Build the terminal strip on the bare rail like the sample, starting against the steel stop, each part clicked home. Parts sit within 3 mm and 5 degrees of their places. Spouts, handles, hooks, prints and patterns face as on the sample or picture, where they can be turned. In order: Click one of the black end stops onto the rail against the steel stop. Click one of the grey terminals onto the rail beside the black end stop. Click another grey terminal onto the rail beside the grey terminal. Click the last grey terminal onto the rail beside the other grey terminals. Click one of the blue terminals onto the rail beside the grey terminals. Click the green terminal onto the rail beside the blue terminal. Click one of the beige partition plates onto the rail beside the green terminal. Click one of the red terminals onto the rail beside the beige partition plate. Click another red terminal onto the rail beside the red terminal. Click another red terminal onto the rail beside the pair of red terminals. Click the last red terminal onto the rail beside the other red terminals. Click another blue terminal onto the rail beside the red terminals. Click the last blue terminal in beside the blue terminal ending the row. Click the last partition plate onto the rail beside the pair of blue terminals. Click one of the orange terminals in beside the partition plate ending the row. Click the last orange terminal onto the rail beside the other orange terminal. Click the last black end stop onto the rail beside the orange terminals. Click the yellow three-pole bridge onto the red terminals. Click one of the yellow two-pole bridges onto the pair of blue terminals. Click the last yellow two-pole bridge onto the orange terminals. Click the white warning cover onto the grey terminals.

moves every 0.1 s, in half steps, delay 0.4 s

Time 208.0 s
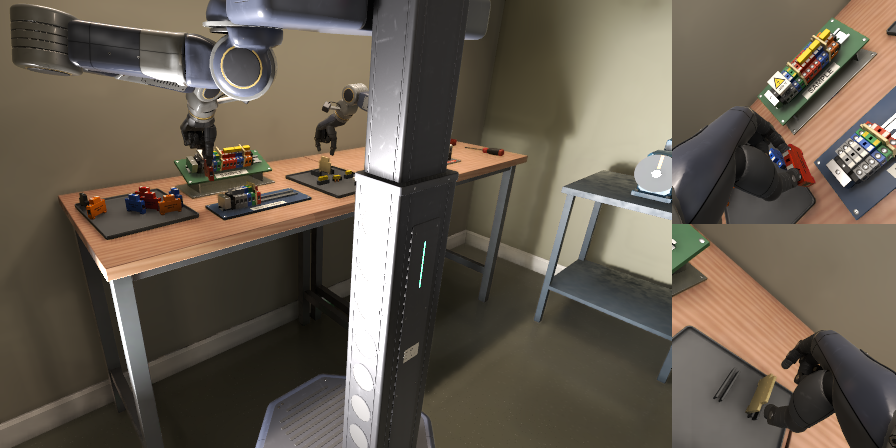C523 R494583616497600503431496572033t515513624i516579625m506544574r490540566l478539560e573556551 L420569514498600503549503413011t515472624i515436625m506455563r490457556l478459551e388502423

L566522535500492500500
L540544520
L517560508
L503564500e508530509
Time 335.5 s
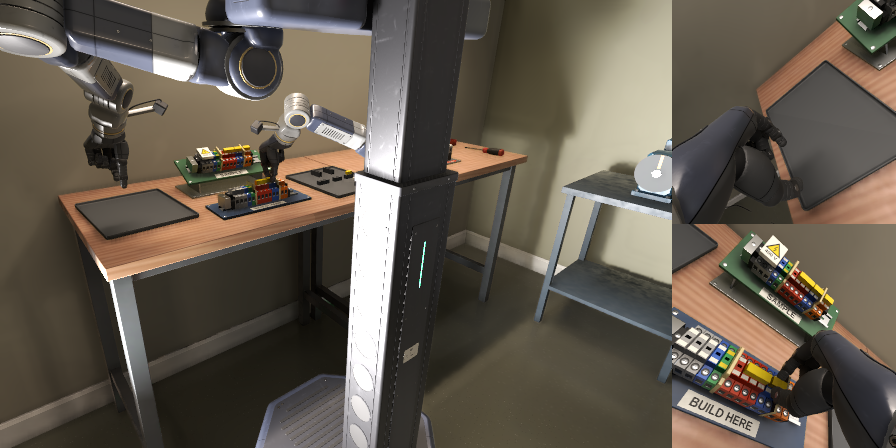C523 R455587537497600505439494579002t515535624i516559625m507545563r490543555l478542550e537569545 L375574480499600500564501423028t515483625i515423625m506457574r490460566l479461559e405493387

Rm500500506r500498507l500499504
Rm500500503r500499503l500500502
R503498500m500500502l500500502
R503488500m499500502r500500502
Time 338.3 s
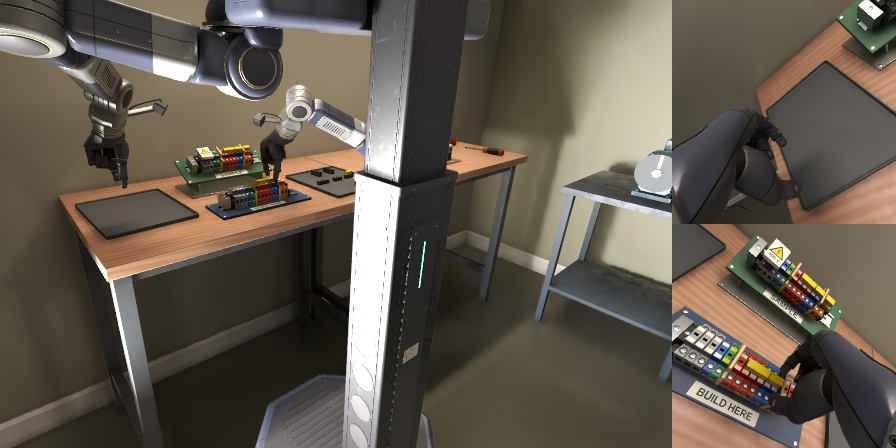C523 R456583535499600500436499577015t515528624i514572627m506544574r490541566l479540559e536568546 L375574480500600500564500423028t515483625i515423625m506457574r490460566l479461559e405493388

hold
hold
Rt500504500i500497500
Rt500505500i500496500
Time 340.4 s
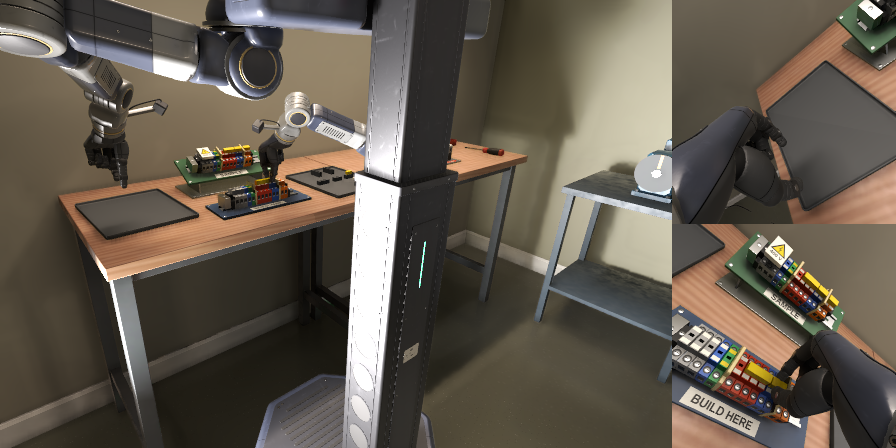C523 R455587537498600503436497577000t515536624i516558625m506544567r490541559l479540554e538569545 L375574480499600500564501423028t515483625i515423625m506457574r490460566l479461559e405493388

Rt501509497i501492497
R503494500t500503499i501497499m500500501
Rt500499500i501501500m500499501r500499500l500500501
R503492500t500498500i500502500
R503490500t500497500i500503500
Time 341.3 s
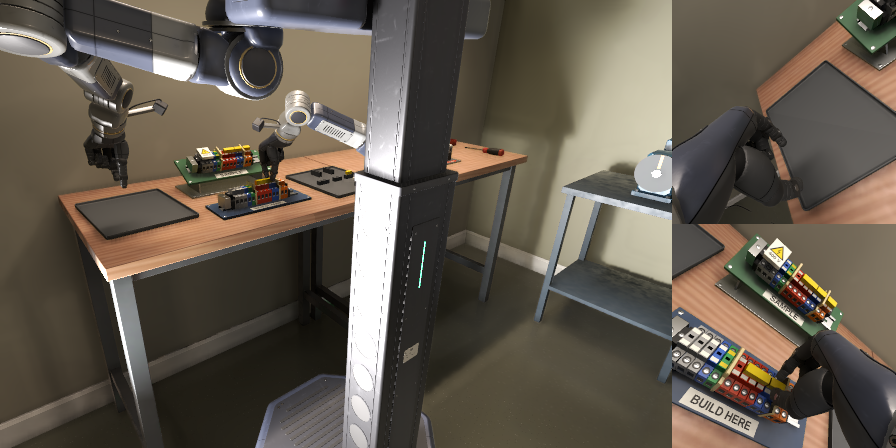C523 R455586537498600503436496576003t515534624i517560625m507544564r490541557l478541552e538569546 L375574480499600500564501423028t515483625i515423625m506457574r490460566l479461559e405493387

R557482558r500500503l500500503e568498506
R569492572m500500502r500500502l500500503e591500496
R577496578m500500502r500500502e598500484
R577498578500498500500m500500502r500500502l501500502e596498475
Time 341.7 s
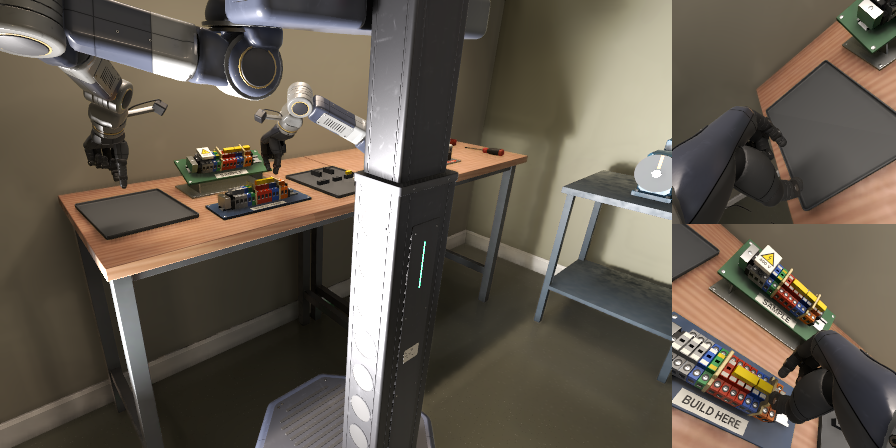C523 R456581538498600503436497576010t515529624i516565625m507543567r490540559l478540554e537567547 L375574480500600500564501423028t515483625i515423625m506457574r490460566l479461559e405493387

R575500579m500500502r500500502e592494472
R575500579500498500500m499501502r500500502e583490470
R577498578500498500500l500499501e573488470
R576498578e563486473
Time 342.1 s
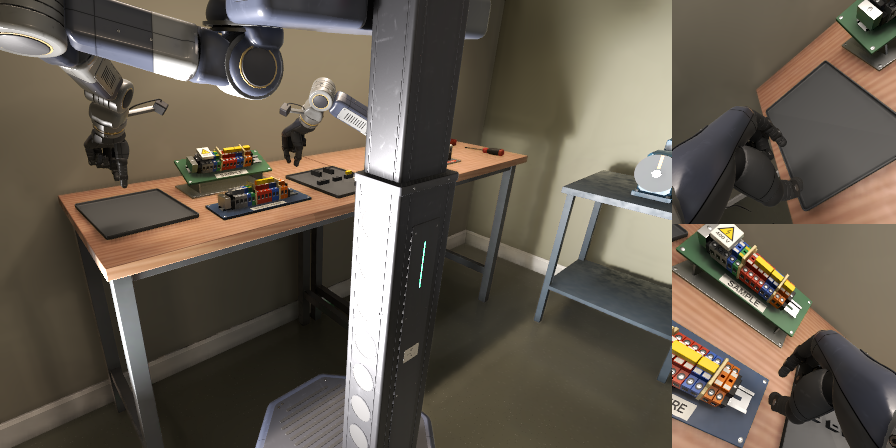C523 R472578555497600503435496576011t515528624i516565625m507543572r490540564l478540558e555567546 L375574480499600500564501423028t515483625i515423625m506457574r490460566l479461559e405493387

R575500579502498501500e555482477
R575500579e548480479
R575500579500498500500
R575502577
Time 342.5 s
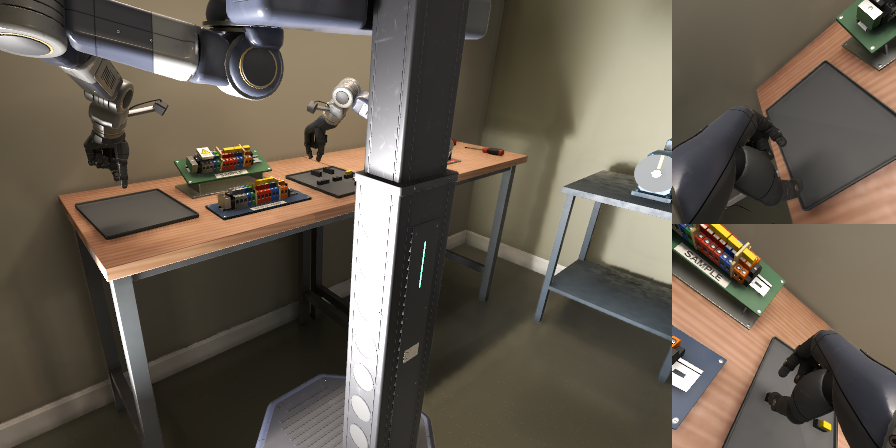C523 R488578572497600502434496575011t515528624i516566625m506543574r490540566l479539559e573565539 L375574480500600500564501423028t515483625i515423625m506457574r490460566l479461559e405493387

R568516569
R559532562
R541544541
R523548520e502508481
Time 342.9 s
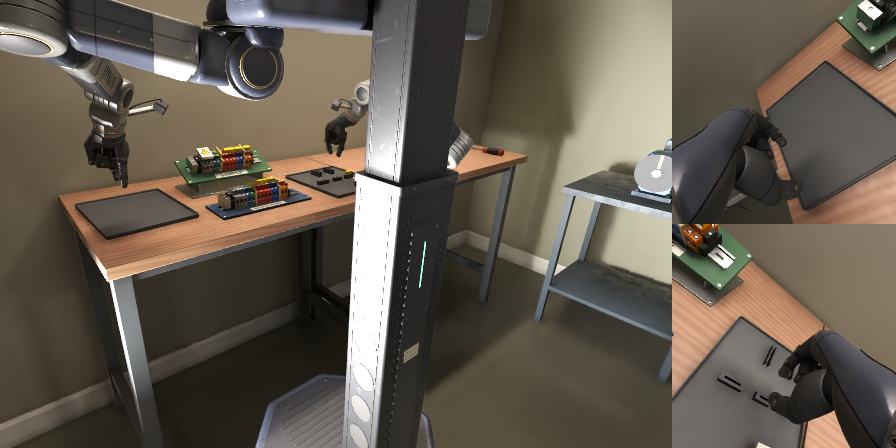C523 R504579590497600502433496574011t515528624i516566625m506543574r490540566l478539560e584561535 L375574480499600500564501423028t515483625i515423625m506457574r490460566l479461559e405493388

R508538506
R502524501
R501510498
R501502498
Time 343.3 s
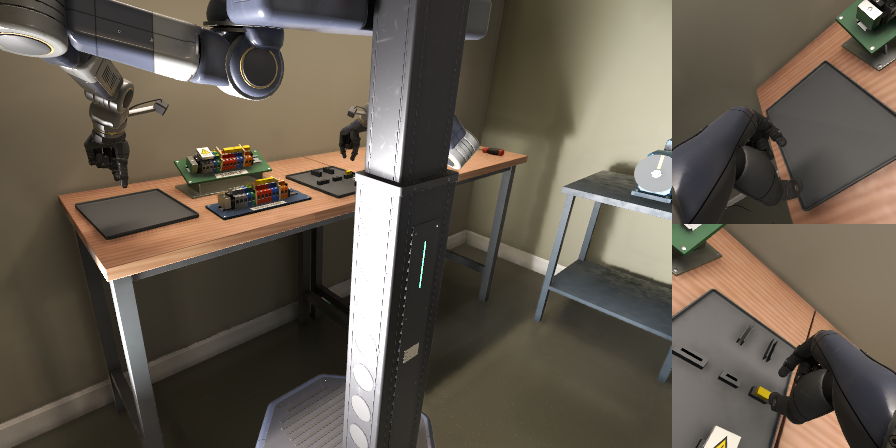C523 R515586601497600502433496574011t515528624i516566625m506543574r490540566l478539560e587561531 L375574480499600500564501423028t515483625i515423625m506457574r490460566l479461559e405493388

hold
R500500497500498500500
hold
R501498498
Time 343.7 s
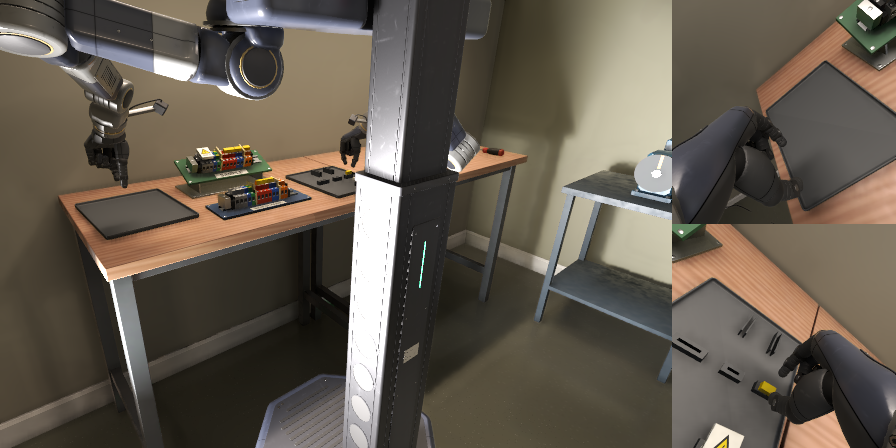C523 R515591602497600502433496574011t515528624i516566625m506543574r490540566l478539560e587562529 L375574480499600500564501423028t515483625i515423625m506457574r490460566l479461559e405493388

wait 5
R500508497
R500516497
R500524497501502498500
R501526498t500504500i500497500
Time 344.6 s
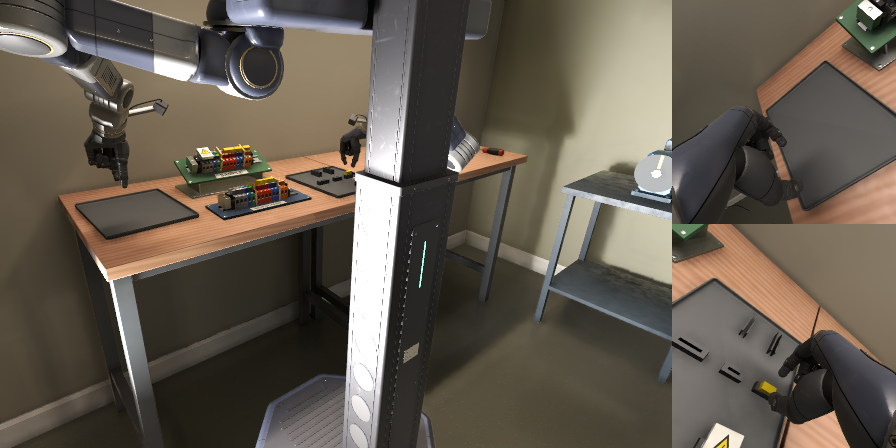C523 R515591602497600502432496573011t515528624i516566625m506543574r490540566l478539560e587562529 L375574480499600500564501423028t515483625i515423625m506457574r490460566l479461559e405493388

R501522498t500505500i500496500
R503514500i500496500
Rt500504500i500496500
Rt500503500i500496500
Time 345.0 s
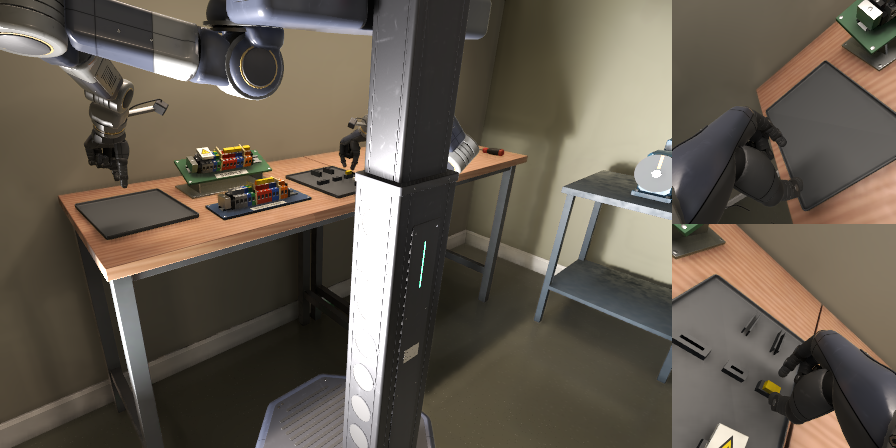C523 R515594602498600503432496574011t515528624i516566625m506543574r490540566l478539560e586564527 L375574480499600500564501423028t515483625i515423625m506457574r490460566l479461559e405493388

Rt500503499i500496499m500500499l501500499
Rt501508498i501492498m500500497r500500497l501500497
Rt501510497i502491497
R500488500i501492497m500500497r500500497l501500497
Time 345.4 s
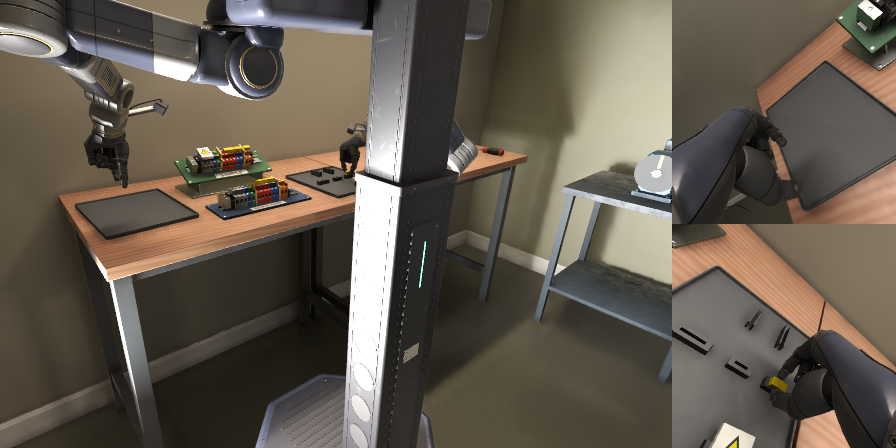C523 R515598602498600503433497574004t515533624i516561625m506543574r490540566l478539560e585565526 L375574480499600500564501423028t515483625i515423625m506457574r490460566l479461559e405493388

R501474498i501492497m500500497r500500497l501500497
R500450497m501500497r500500497
R496430492m500500497r500500497l500500498e514474531
R481428476m500500497r500500497l500500498e509476532
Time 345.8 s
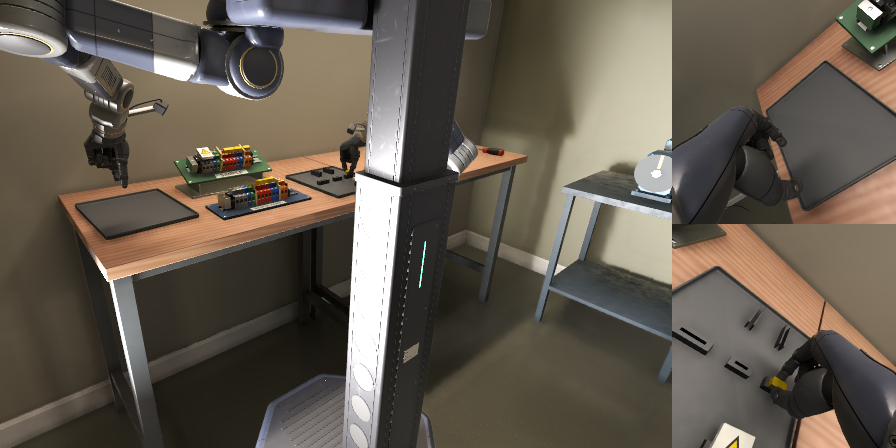C523 R515598602498600503433497574000t515536624i516558625m506544572r490540564l479539557e585565526 L375574480499600500564501423028t515483625i515423625m506457574r490460566l479461559e405493388

R463438457e498486526
R446460439m500500497r500501498l500501498e486500519
R435480426e476510515
R429492421500502500500m500500497e468518516
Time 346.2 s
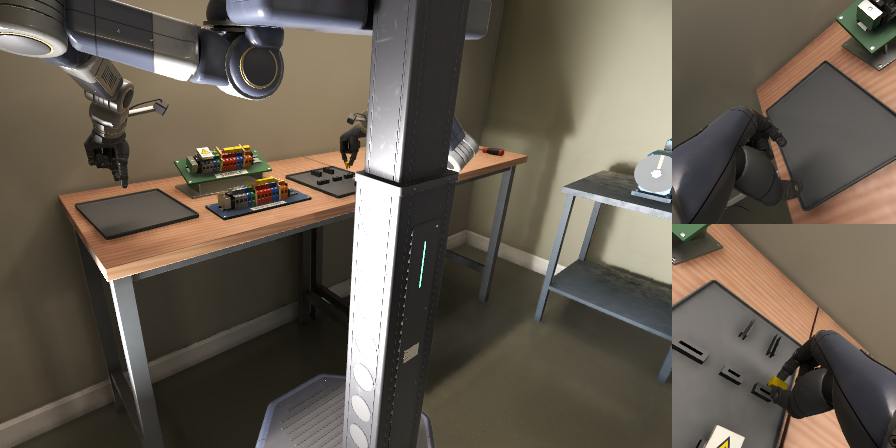C523 R514588601498600503433496574000t515536624i516558625m506544569r491540560l479539554e587561530 L375574480499600500564501423028t515483625i515423625m506457574r490460566l479461559e405493388

R429498421m500501498r499501499l500501499e461518518
R432500421499502502500e454518521
R432500421e446516525
R430500420500502500500m500500499r500501499l500501499e437514530
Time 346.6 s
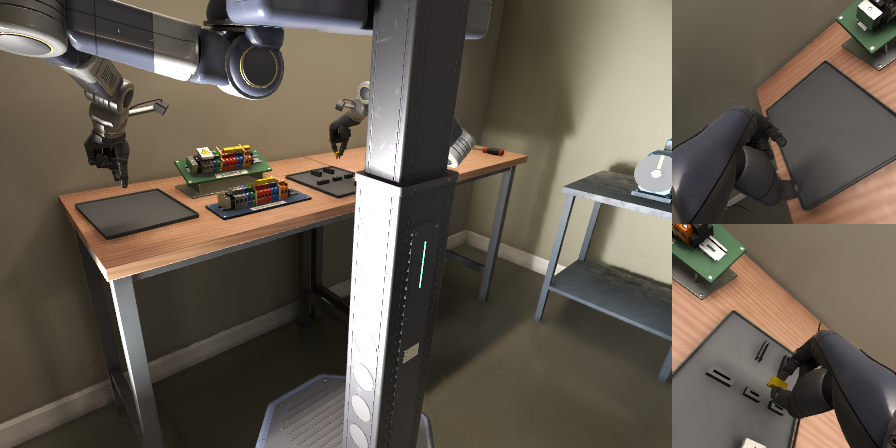C523 R503578589498600503433496574000t515536624i516558625m506544565r491540558l479540552e585561534 L375574480499600500564501423028t515483625i515423625m506457574r490460566l479461559e405493388

R429500421500502500500e427512533
R431500423500502500500e419510531
R431500423500502500500e413506529
R434502425e412504524
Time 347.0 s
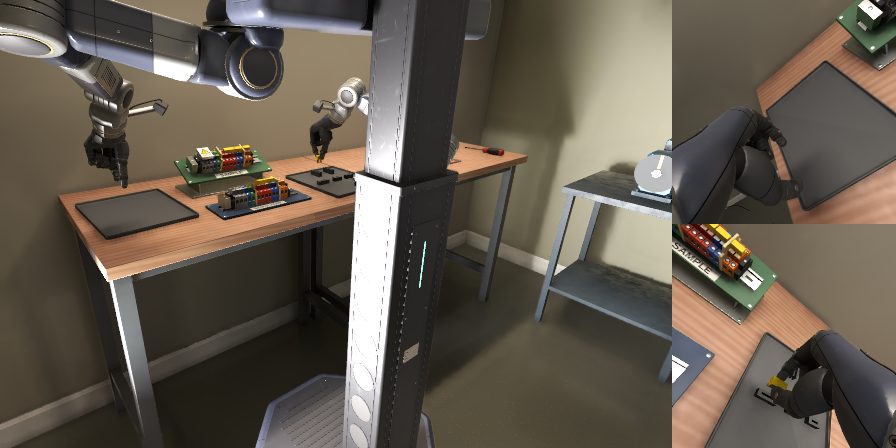C523 R488578572498600503434496575001t515536624i516558625m506545563r490541557l478541551e575565539 L375574480499600500564501423028t515483625i515423625m506457574r490460566l479461559e405493388

R440504430e416502514
R452512444e434504505
R466518459e457504497
R482518477499500502500e482504494
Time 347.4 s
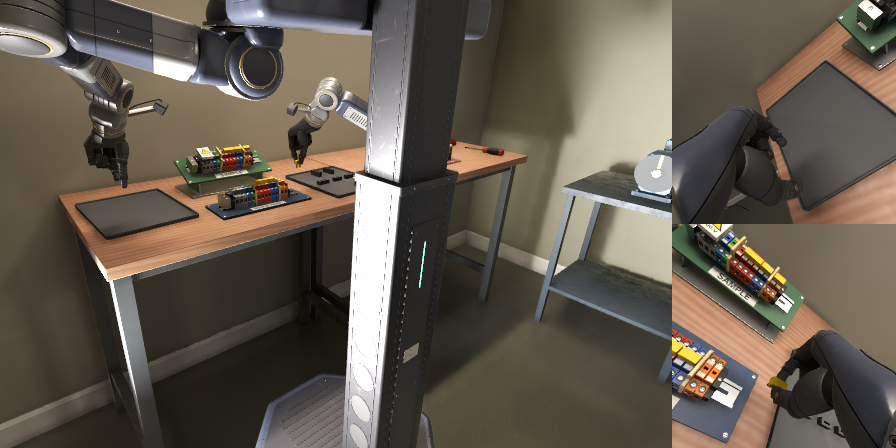C523 R472578555498600503436496576001t515536624i516558625m506545563r490542556l478542551e558567546 L375574480499600500564501423028t515483625i515423625m506457574r490460566l479461559e405493388

R496516489
R501510498
hold
R503500500
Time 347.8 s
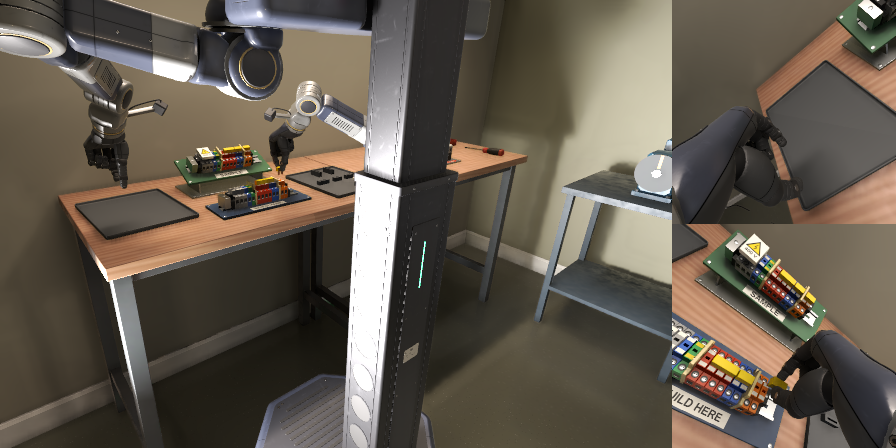C523 R461581543498600503436496576001t515536624i516558625m506545563r490542556l478542551e543568547 L375574480500600500564501423028t515483625i515423625m506457574r490460566l479461559e405493388

hold
hold
hold
R504498501
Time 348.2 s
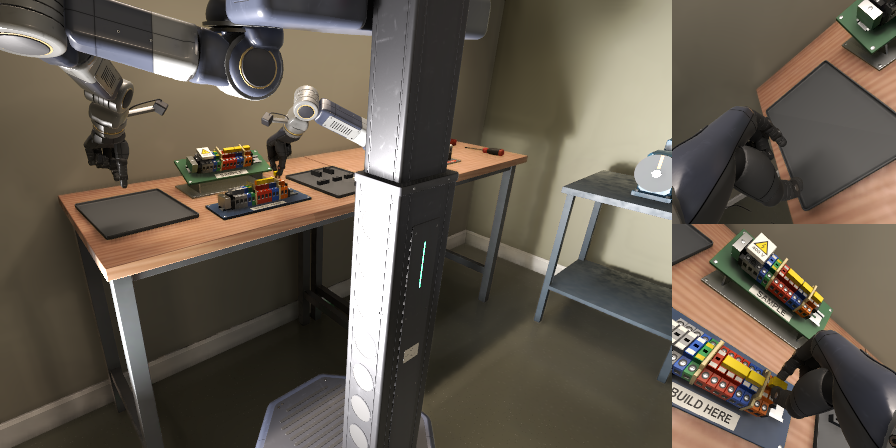C523 R460583541498600503436496577001t515536624i516558625m506545563r490542556l478542551e543568546 L375574480499600500564501423028t515483625i515423625m506457574r490460566l479461559e405493387

hold
hold
R503500500
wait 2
R504500498504504501500
R507502498506504502500
R506502499503502502500
R503502500
